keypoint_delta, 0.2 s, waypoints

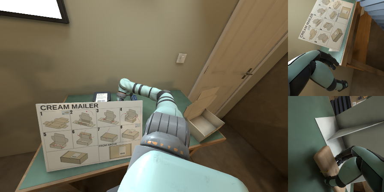R -120 521 444, -39 91 -13, 22 -5 -97, 40, tips 13 12 104, 18 64 105, 3 65 105. L -396 455 -97, -18 97 15, -31 9 -95, 41, tips 12 -12 105, 18 -67 105, 3 -66 105. Base. Head -72 36. Camera 569, 8 61 79, 99 -13 0

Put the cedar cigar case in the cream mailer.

R525474505506501496495503523t502528493i500482496m500490497 L500500500499500496502500504t500500500i500500500m500500500 E501500
